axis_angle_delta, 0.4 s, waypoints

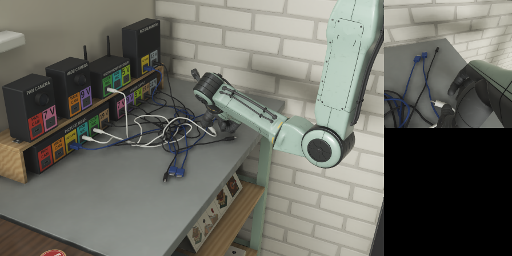R 467 -229 25, 48 -25 -84, -61 -78 -12, 10, tips 22 35 129, 23 77 130, 8 52 90, -14 48 80. Base. Camera -47 1004 707, 39 -80 -46, -90 -45 2

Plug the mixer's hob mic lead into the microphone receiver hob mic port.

position: 0.7 -0.7 -2.3; rotation: 0.62 -0.45 -0.64 1.2; thumb: 0.0 -0.1 0.0; index: 0.0 0.0 0.0; middle: 0.0 0.0 0.0; ring: 0.0 0.0 0.0
base: 0.0 0.0 0.0
